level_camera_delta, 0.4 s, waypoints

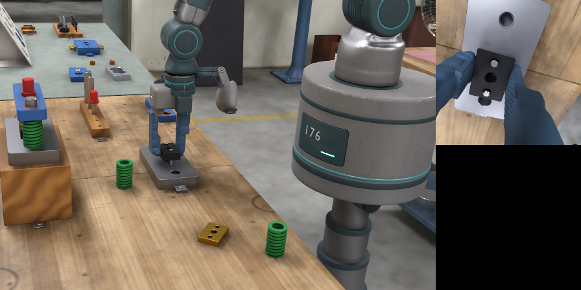R -56 509 1199, 1 100 0, 94 -1 35, 40. Base. Camera 561, 3 38 92, 100 -7 0

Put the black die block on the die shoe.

R500510500500500500487 B500500500
